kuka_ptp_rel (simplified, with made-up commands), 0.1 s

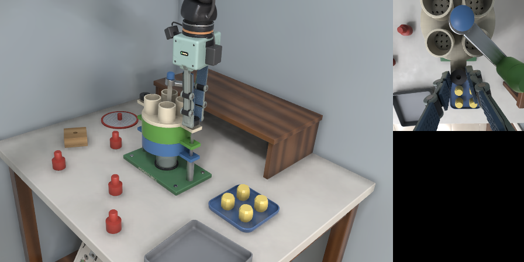R joints -2 36 -14 84 8 61 62, 582 -68 187, 0 -1 -100, 96 27 0, 29. Torso joints 327. Base. Camera -9 -680 607, 62 63 -48, 73 -68 6

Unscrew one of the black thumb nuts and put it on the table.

PTP_REL {A1 1.98, A2 0.18, A3 2.76, A4 -0.58, A5 -1.62, A6 0.61, A7 -11.25}
GRIP(14.7)
